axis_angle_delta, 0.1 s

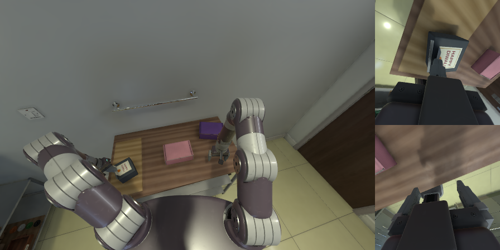R 412 -191 141, 1 0 -100, 0 -100 0, 94. L 346 466 119, 20 -27 -94, 55 -76 34, 0. Base. Head 0 48. Camera 20 3 906, 67 0 -74, 0 -100 0

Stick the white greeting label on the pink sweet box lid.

right position: 0.1 0.0 0.0
left position: 0.1 -0.1 0.0; rotation: -0.79 -0.59 0.15 0.2
base: 0.0 0.0 0.0
